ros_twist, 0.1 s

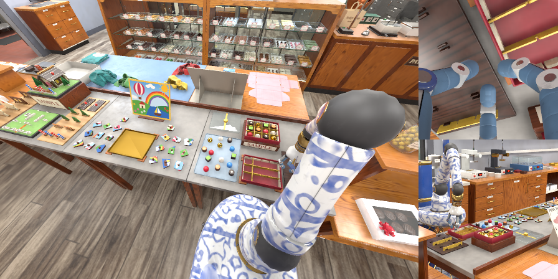R 412 -142 74, -8 -4 -100, 82 57 -9, 24, tips 0 -20 146, 17 10 147, -17 9 146. Base. Camera 12 168 714, 59 14 -80, 23 -97 0

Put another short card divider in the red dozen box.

twist: {linear: {x: 0.025, y: -0.160, z: 0.001}, angular: {x: -0.03, y: 0.04, z: -1.19}}
gripper: {position: 0.024}
thumb: {thumb_x: 0.000, thumb_y: 0.000, thumb_z: 0.000}
index: {index_x: 0.000, index_y: 0.000, index_z: 0.000}
middle: {middle_x: 0.000, middle_y: 0.000, middle_z: 0.000}
cmd_vel: {linear: {x: 0.000, y: 0.000}, angular: {z: 0.00}}
